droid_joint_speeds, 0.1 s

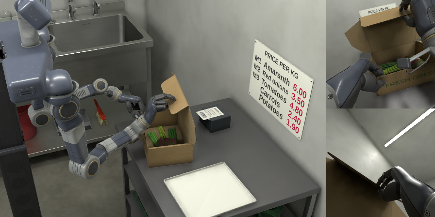R joints -13 13 -23 67 -143 -71 131, 559 -61 264, 97 -21 15, -15 3 99, 1, tips 15 42 122, 23 57 123, 2 58 126, -10 41 57, -21 40 52. L joints 3 -7 1 107 35 -53 -12, 464 113 93, 20 -44 -87, -96 8 -27, 0, tips 15 -41 124, 23 -53 125, 7 -53 125, -9 -41 58, -21 -40 53. Torso joints 659. Base. Camera -73 -1483 1247, 32 77 -55, 92 -38 0

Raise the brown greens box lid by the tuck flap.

[-0.03, -0.20, 0.03, 0.59, 0.25, 0.46, -0.39, 1.00, -0.006, -0.033, 0.005, 0.003, 0.018, 0.002, -0.007, 0.037, 0.013, 0.000, 0.000, 0.000, 0.000, 0.000, 0.000, 0.00, -0.01, 0.00, 0.01, 0.00, 0.00, 0.00, 0.99, 0.000, 0.000, 0.000, 0.000, 0.000, 0.000, 0.000, 0.000, 0.000, 0.000, 0.000, 0.000, 0.000, 0.000, 0.000, 0.000, 0.000, 0.000, 0.00]
